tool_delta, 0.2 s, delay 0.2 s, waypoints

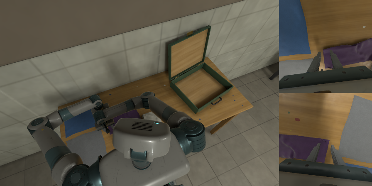R -278 1117 383, 3 100 3, -92 4 -39, 46. L -315 1116 475, 8 99 -8, 92 -4 40, 39. Base. Camera 1168, -3 84 54, 100 4 0

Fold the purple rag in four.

R503500529 L499499528 B500499500
